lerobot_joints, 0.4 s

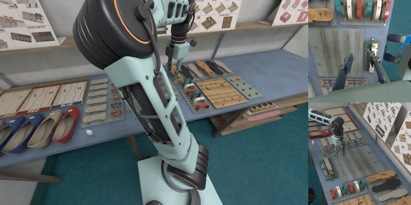R joints -51 32 -89 99 32 82 29, 444 -103 201, 0 0 -100, -96 -29 0, 50. Torso joints 206. Base. Camera -5 116 552, 62 -16 -77, -25 -97 0
{"j1.pos": -50.6, "j2.pos": 31.9, "j3.pos": -89.4, "j4.pos": 99.0, "j5.pos": 32.4, "j6.pos": 82.0, "j7.pos": 29.3, "grip.pos": 37, "t1.pos": 206.3, "forward.pos": 0.0, "left.pos": 0.0, "turn_left.pos": 0.0}

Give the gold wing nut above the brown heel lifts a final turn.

{"done": true}
